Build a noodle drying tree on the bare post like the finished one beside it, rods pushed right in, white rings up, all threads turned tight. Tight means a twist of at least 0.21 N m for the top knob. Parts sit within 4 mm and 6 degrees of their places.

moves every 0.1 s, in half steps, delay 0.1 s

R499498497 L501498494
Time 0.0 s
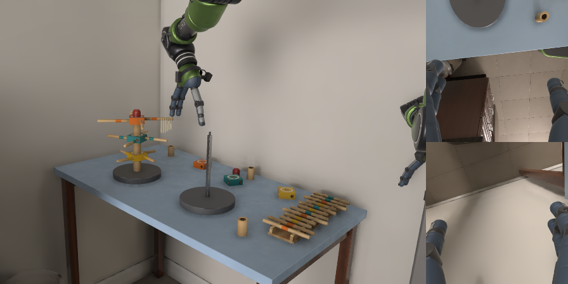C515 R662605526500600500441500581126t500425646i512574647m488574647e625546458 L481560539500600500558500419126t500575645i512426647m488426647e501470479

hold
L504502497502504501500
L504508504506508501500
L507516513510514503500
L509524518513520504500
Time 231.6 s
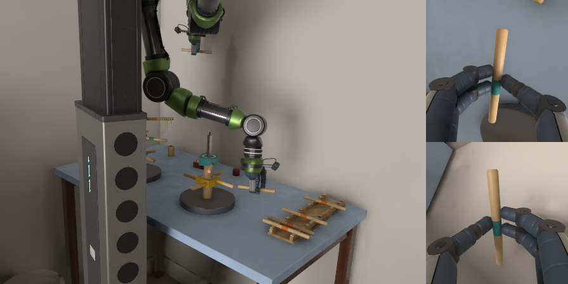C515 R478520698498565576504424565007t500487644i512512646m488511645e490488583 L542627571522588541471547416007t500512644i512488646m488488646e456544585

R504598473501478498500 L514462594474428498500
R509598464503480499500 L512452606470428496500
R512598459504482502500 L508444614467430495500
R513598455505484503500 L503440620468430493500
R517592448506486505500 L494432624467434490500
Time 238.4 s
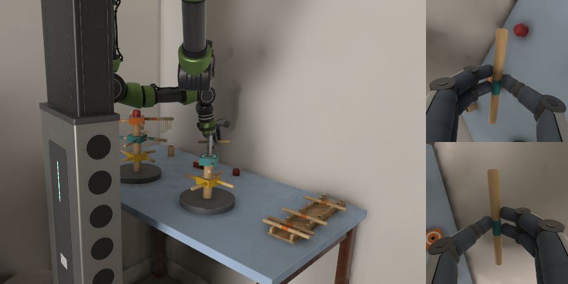C515 R490554674521549585560425529007t500487645i512511646m488510645e486530547 L505605639530567567487573433007t500512644i512488646m488488645e411545578

R636512447526534524500t500509496m500494497 L523496480526570506500
R636516438526534524500 L528494476521570508500
R630520428524536523500 L530492470516572508500
R621524424520538523500 L535488466513572509500
R602528421514540525500 L534484459510574512500
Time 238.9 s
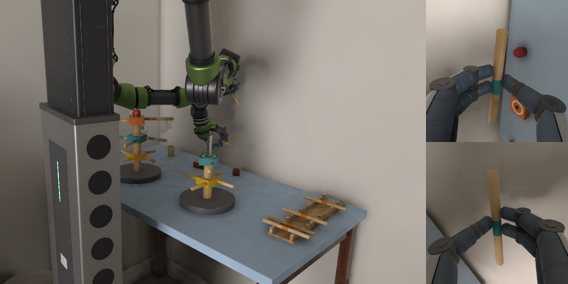C515 R520557663534539586577436498007t500487645i512512646m488511645e494537532 L511604635561558555455582463007t500512644i512488646m488488645e407545576

R584532421508542529500 L530480453507574513500
R561538423502544532500 L523474449503574513500
R546542425498544535500 L516470445501574512500
R531546424495546538500 L502468443498574513500
R521548421493546541500 L487466440499574511500
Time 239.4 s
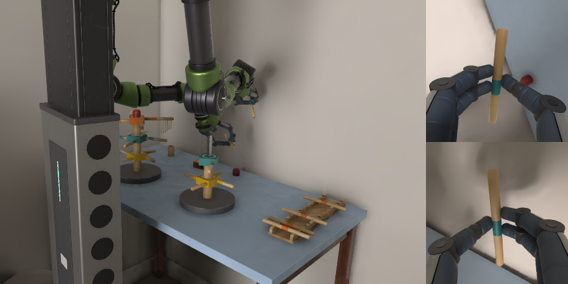C515 R538565646551544574584455469007t500487645i512512646m488511645e494542519 L518599624576562518437578498007t500512644i512488646m488488645e408545577

R510546418491548545500 L466464438499572511500
R502542414492550547500 L446464438498572508500
R495538411495552551500 L426466438499570506500
R489534410497554552500 L415468438497566505500
R485530408497554552500 L406474438498564504500
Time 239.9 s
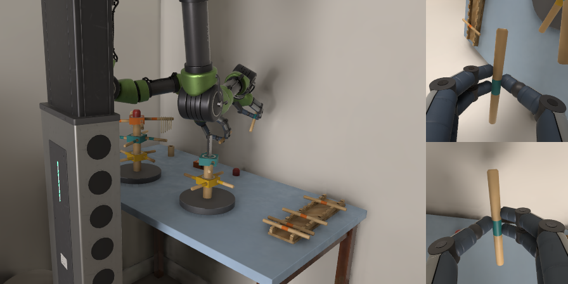C515 R541575628555566551578481441007t500487645i512512646m488511645e491544509 L510592610570568477440573532007t500512644i512488646m488488645e406545575

R484528407498554553500 L402478436498562504500
R485528405498554553500 L401486438498564504500
R483530404500554554500 L404492437498566504500
R482532402499552551500 L410502438496568503500
R482534402499552551500 L417510439496570504500
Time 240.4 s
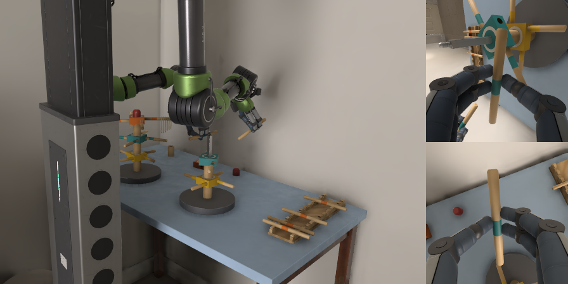C515 R538582607540586530550507414007t500487645i512512646m488511645e486545498 L488588596549569447459572556007t500512644i512488646m488488645e397543568

R482536402498552548500 L426520443494572504500
R480538405498552548500 L433526447493574505500
R477538412498550544500 L444532452492572503500
R476540423498544539500 L454534457492566503500
R474540440500536531500m500494498 L469534463494552504500
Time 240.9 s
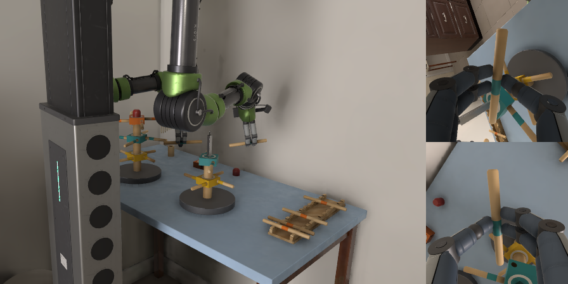C515 R533591586515597519508518402007t500487645i512512646m488511645e479545486 L472592583512567427491574566007t500512644i512488646m488488645e393543567

R472538457500526522500 L486532466495540502500
R478526476 L494522477
R489512490498506504500
L499502497500502500500
hold
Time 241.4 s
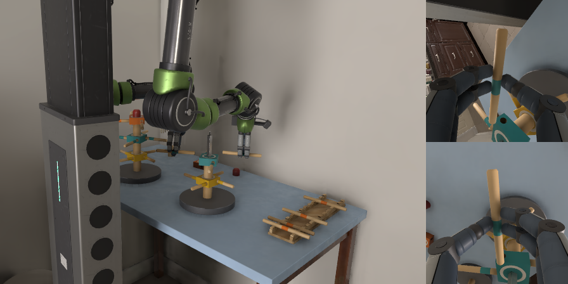C515 R528598577502599517488517402007t500487645i512512646m488512645e474544480 L467598577490564424508577564007t500512644i512488646m488488645e394543570

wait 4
L498500499
hold
hold
R496506498t500515493i500488495m500489496 L500508500t500486494i500512495m500511496
R496512500t500519490i500485493m500486494 L503516499t500482491i500516493m500515494
R493520501501498498500t500519490i500484493m500485494 L505522498t500481491
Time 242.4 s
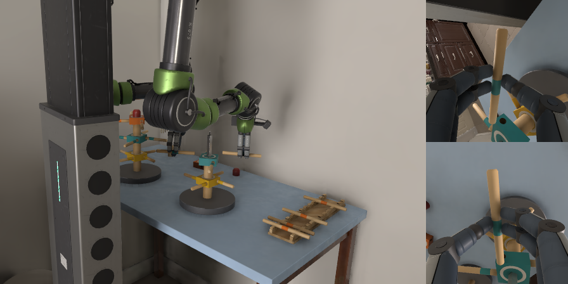C515 R528598577503599517487517402007t500488644i512512646m488511645e474544481 L467599577490564424508577564007t500512644i512488646m488488645e395543570

R493522501 L507524499501502503500m500516493
R491522500500498496500 L510524498i500516492
R490520502t500518491 L510520498
R488514501 L510514498
R488504501 L510506498
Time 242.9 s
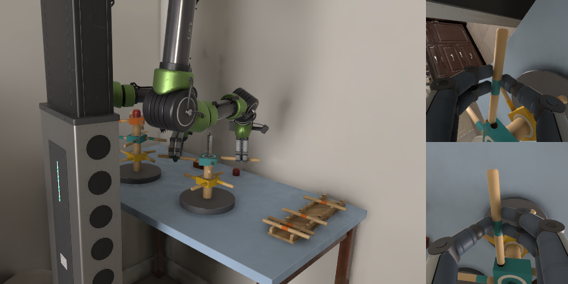C515 R527603577504599516489517402006t500489644i512512646m488511645e474544480 L469604577488564424508577564006t500511644i512489646m488488645e397544571

R488500501 L508502497
R491498500 L505498498
R493498501 L505498498
R491498500 L505498498
R491498500 L508500497
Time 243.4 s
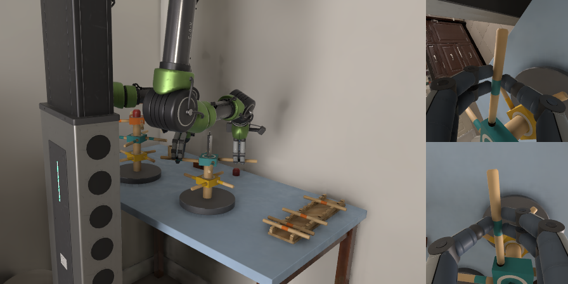C515 R525604578505599516489517402006t500489644i512512646m488511645e474544479 L471605577489564424508577564006t500511644i512489646m488488645e398544572

R491500500 L508500497
R490500502500498500500 L508500497
R487500500 L509498496500498500500
R484500501 L513498497
R484500501 L513498497
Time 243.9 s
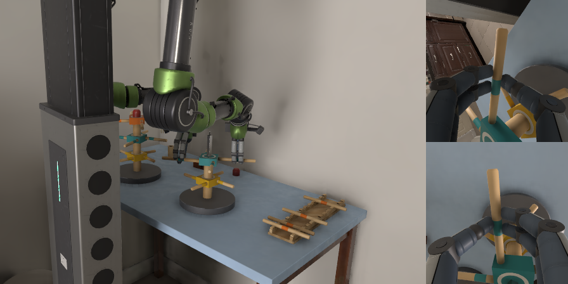C515 R523604578505598517490517402006t500489644i512512646m488511645e474543478 L473605576488564424507577564006t500511644i512489646m488488645e400544573

R485500499 L512498499
hold
L507498499
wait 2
R495502497t500523487i500479490m500480490 L503498499t500476487i500520490m500520490
R499502497t500519491i500483493m500484493 L498498499t500481491i500516493m500516493
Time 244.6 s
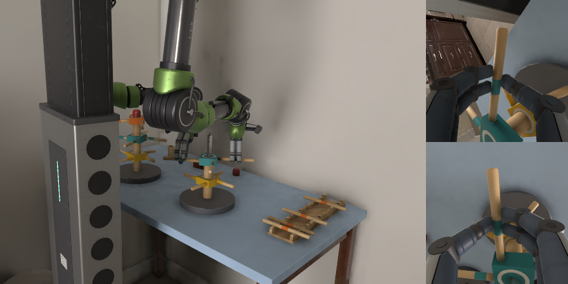C515 R522603579505598517490517402006t500489644i512512646m488511645e474543478 L474605576488564424507577564006t500511644i512489646m488488645e400544574

Rt500506497i500494498m500495498 L497498501t500493497i500506498m500506498
Rt500499500i500501500m500501500 Lt500501500i500499500m500499500
Rt500498500i500502500m500502500 L498500499t500502500i500498500m500498500
Rt500497500i500503500m500503500 Lt500503500i500497500m500497500
Rt500496500i500504500m500504500 Lt500504500i500496500m500496500
Lt500506500i500495500m500495500
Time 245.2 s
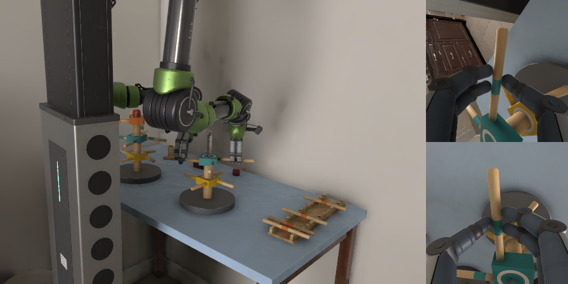C515 R522604579504599517490517402011t500486644i512514646m488514645e474543478 L474605576489564424507577564011t500514644i512486646m488486646e400544573

Ri500503500m500503500 Lt500505501m500496501
Rt500497501i500503501m500503501 Li500497501m500497501
Rt500497501 Lt500502501
R503498499t500497501m500502501 L496500500i500498500
R517498497495500502500i500501500 L479500501i500499500m500499500
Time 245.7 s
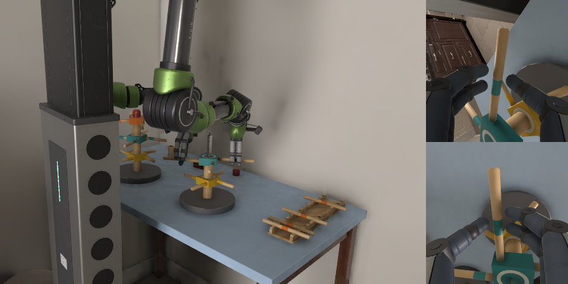C515 R522604578504599517490517402021t500481645i512519647m488518646e474543478 L474605576489564424507577564022t500520645i512481647m488481647e400544573

R538500496489500504500i500501500m500501500 L461500503501498498500
R558502495484500505500m500501500 L442502505
R568502494480500504500 L430502506499498497500
R570502486480500504500 L428498502
R564500478483500503500 L433490496498498499500
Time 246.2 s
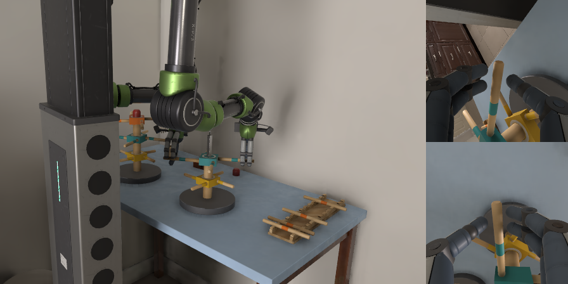C515 R532604577501600507489507401023t500480645i512520647m488520646e478545486 L463605578491564424507577564023t500521645i512480647m488480647e394543569

R546500469487500503500 L450482489500498500500
R525500468 L468476484
R508500475 L485480486
R501498485
hold
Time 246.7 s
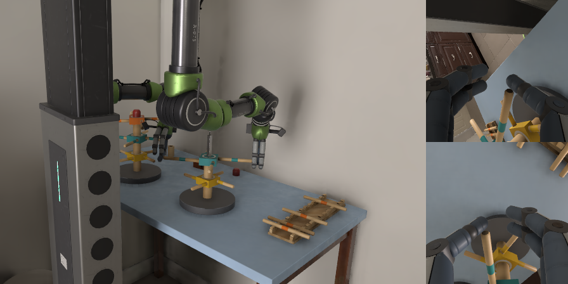C515 R540604572500600500489500401023t500480645i512520647m488520647e481545491 L455601575492564424507577564023t500521645i512480647m488480647e386540562

hold
hold
hold
hold
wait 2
R499500497
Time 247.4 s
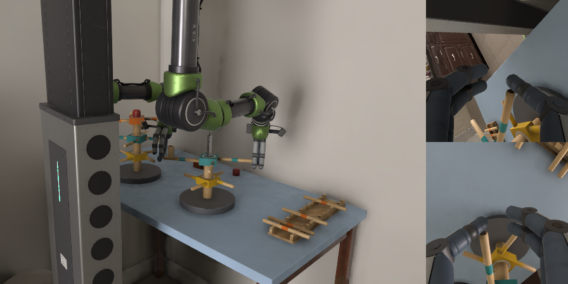C515 R540604571500600500489500401023t500480645i512520647m488520647e480545490 L455601575492564424507577564023t500521645i512480647m488480647e386540562

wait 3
R495494497500502500500 L502498501500502500500
R493492496500504500500 L504496502500504500500
R490492497 L508496502
R489496499 L509498500
R490498502 L509498496
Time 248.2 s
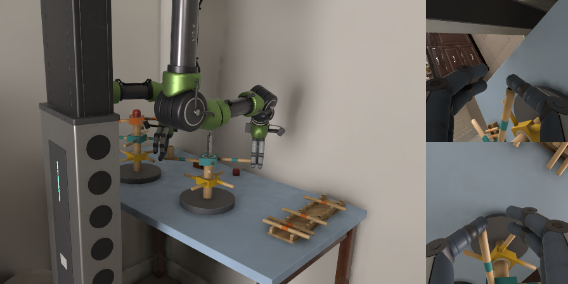C515 R539604571500600500488500401023t500480645i512520647m488520647e480545489 L456601576490564424508577563023t500521645i512480647m488480647e387540563

R491500504500498500500t500499500 L508498493500498500500
R488500505 L510496494t500501500
R482500505t500499501 L516498495
R477500502502498501500 L521498497
R473502500 L526498497
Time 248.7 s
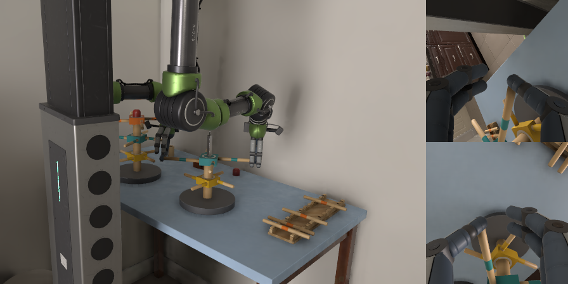C515 R538603572500600500488500401024t500478646i512520647m488520647e479545489 L457601575490564424506577563025t500522645i512480647m488480647e387541564

R473502500 L526498497
R473502500 L524498496
R473502500 L524498496t500499500
R473502500t500501499 L526496497500500496500
R473500500 L526496497
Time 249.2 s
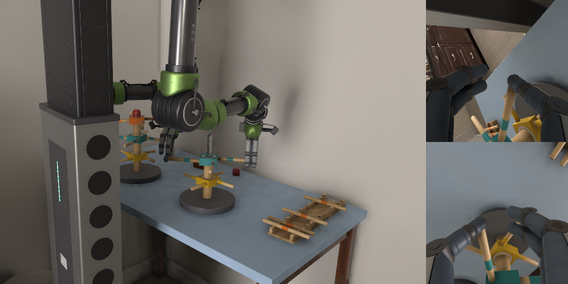C515 R534604572501600501488501401025t500478646i512520647m488520647e478545487 L461601574490564424506577563025t500522645i512480647m488480647e389542567

R475500501 L525498499t500499500
R478500500 L521498497
R480502499 L519498498t500499500
R483502498
L512498499
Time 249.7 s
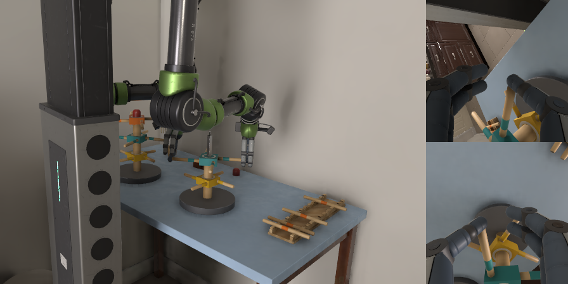C515 R531603573501600501488501401024t500479645i512520647m488520647e477545485 L465601574490564423506577563024t500521646i512480647m488480647e391542569

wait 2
R492500498 L504498500
R496500498 L500498500
R497500496 L499498502500502496500
R496502494502502501500 L500498504499504497500
R496500489502506501500 L500498509499508497500
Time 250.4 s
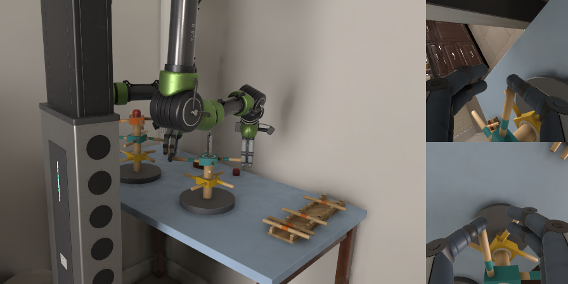C515 R531603573500600501488501401023t500479645i512520647m488520647e477545485 L464601574491564424507577563024t500521646i512480647m488480647e391542569

R495500484502510501500t500500501 L503498513500512500500
R495500484500512500500 L502498514500514500500
R495500484500512500500 L502498514501514498500
R497500487500508500500t500501500 L497500510
R502500492 L495500506
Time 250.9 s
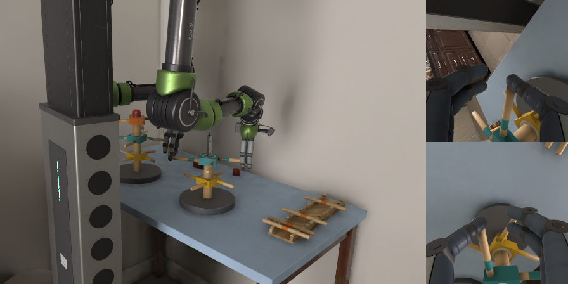C515 R531604570500600501481501402024t500478646i512520647m488520647e476544483 L464601577485563424512577562023t500520646i512480647m488480647e394543570

R507500495 L492500503500502500500t500501500
R508500497t500501499 L490500502
L491500500
hold
R501498498t500499500
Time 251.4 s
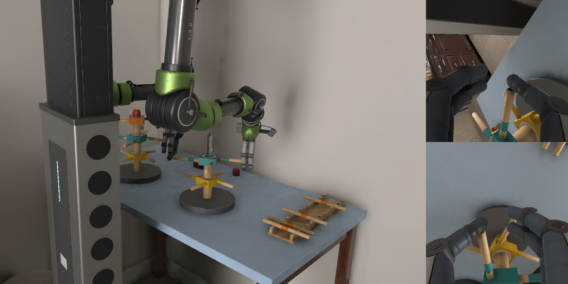C515 R532604569500600501479501402023t500480645i512520647m488520647e475544483 L463601578483563425513577562024t500521646i512480647m488480647e394543569

L498498499
hold
R498496499 L499496502
R499482497 L500488513
R501464498 L502476528t500504500i500496500m500496500
R504442497 L505462547t500512500i500487500m500487500
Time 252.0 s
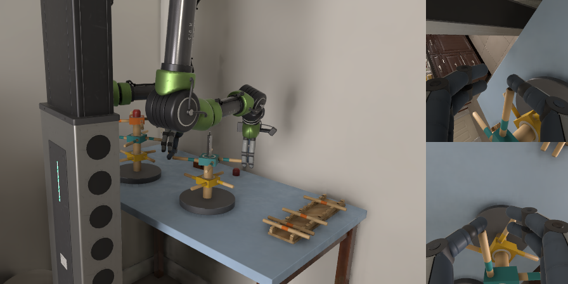C515 R532602569500600502479501402024t500479645i512520647m488520647e475544483 L463599579483563425513577562024t500521646i512480647m488480647e394543569

R506430496 L511454563502498501500t500515500i500485500m500484500
R504438496 L515454577505492503500i500488500
R504456497 L523462580509488504500
R501474498 L522474573508488506500
L519484556508488506500
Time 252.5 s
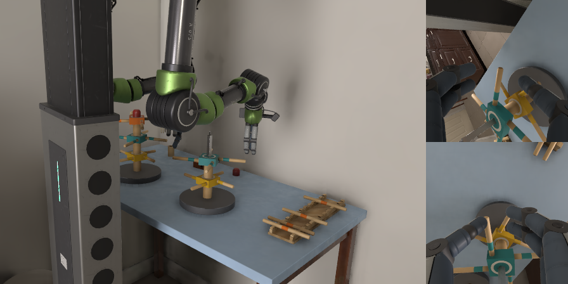C515 R533590569500600502479502402024t500479645i512520647m488520647e475544484 L466591594486566426509575565055t500536646i512465647m488464647e403545571

R498494499 L510492534
hold
L499498502
hold
hold
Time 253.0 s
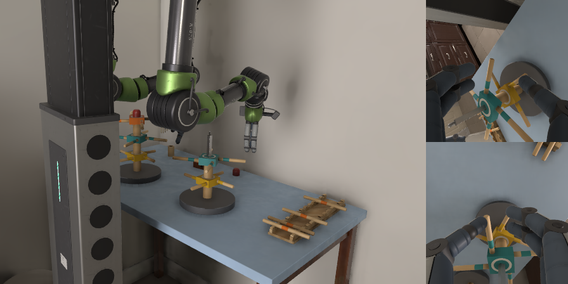C515 R533589569500600501479501402024t500479645i512520647m488520647e476544484 L468589600488567427505574567056t500537646i512465647m488464647e408545575

B501500501
B509499509
B522497524
B533496536
B536497539
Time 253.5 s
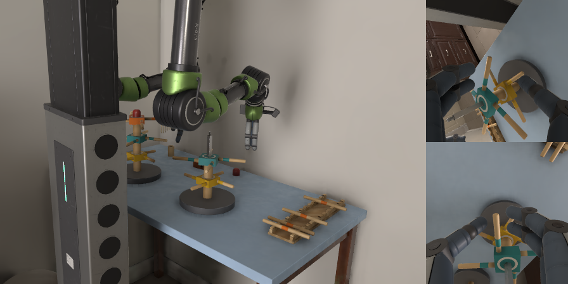C515 R535588576501600502484502401024t500479645i512520647m488520647e481544488 L469589604492568427502573568056t500537646i512465647m488464647e410545576

B530497532
B516498517
hold
hold
R487492487
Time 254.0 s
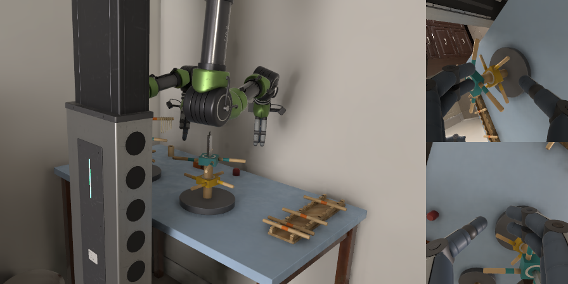C515 R541590591499600501492501400024t500479645i512520647m488520647e494544499 L473590615497567426496574567056t500537646i512465647m488464647e415545581

hold
hold
hold
hold
hold
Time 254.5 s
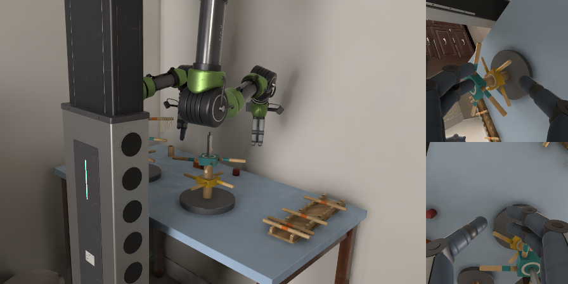C515 R541589591500600501492501400024t500479645i512520647m488520647e493545499 L472590614497567426496574567056t500537646i512465647m488464647e415545581

hold
hold
hold
hold
L508500524503494504500
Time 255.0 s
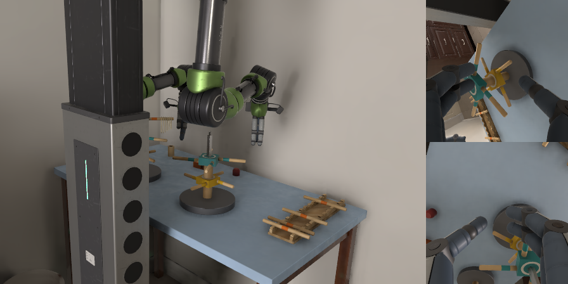C515 R540589590500600502492501400024t500479645i512520647m488520647e493544499 L472589613497568426496574568056t500537646i512465647m488464647e415545581

L514498547507488508500
R498500499 L523500580512478512500
R498502499 L529506604516470517500
L530512624520462519500
R498504499 L526516636524458523500
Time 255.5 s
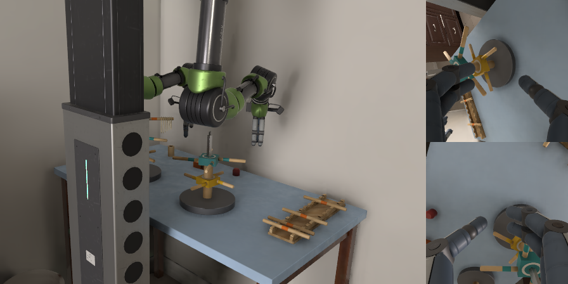C515 R540589590500600501492501400024t500479645i512520647m488520647e494544499 L476590628501572431481568571056t500537646i512465647m488464647e421545588

R498506499 L509518643529454523500
R498506499 L491520645531450522500
R496506498 L470524641535448520500
R496506498 L455532636537448516500
R496508498 L443546628541450512500
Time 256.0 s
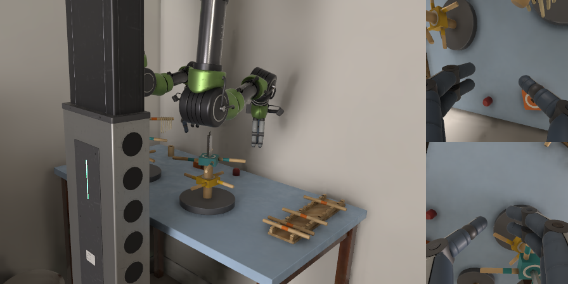C515 R540591591500600501492501400024t500479645i512520647m488520647e493544499 L477595660511586450445547569056t500537646i512465647m488464647e432543603

R499508497 L440558620546452507500
R499508497 L439570613551452501500
R499508497500502500500 L441576605555452496500
R498506499 L443576592558452495500
R498506499 L447570579558452495500
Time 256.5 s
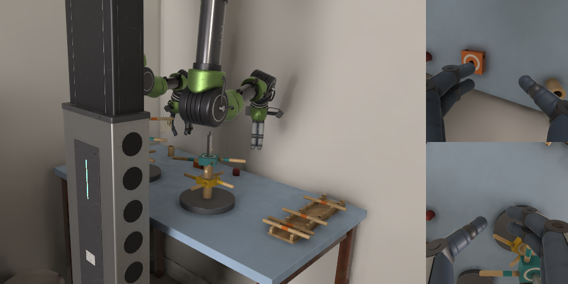C515 R540593591500600501491501400024t500479645i512520647m488520647e493544499 L464610687520597488420523556056t500537646i512465647m488464647e430542607

R498506499 L450556565557452497500
R499506497 L452542552556452499500
R499506497 L456528543553454502500
R499508497 L463520539550456503500
R500508500 L473520536540466504500
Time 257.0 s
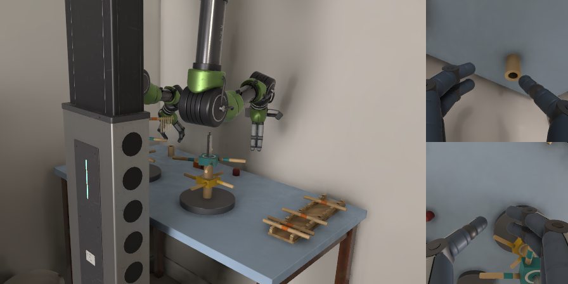C515 R540594591500600501491501400024t500479645i512520647m488520647e493544499 L454620702517592535405506530056t500537646i512465647m488464647e427544602

R500506500 L483522534530476504500
L491518522517486502500
L495510511
R499500497
hold
